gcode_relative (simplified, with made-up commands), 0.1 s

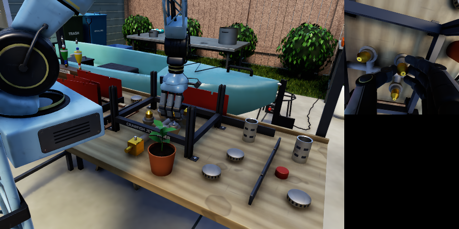R 574 25 118, 0 0 -100, -92 -39 0, 23, tips 0 -22 174, 30 16 176, 0 25 178, -30 17 176. Base. Camera -96 -614 544, 65 63 -42, 71 -71 3

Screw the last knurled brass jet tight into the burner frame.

G91 G1 X-0.4 Y-0.8 Z-2.9 A0.0 B0.0 C0.0 S8.7
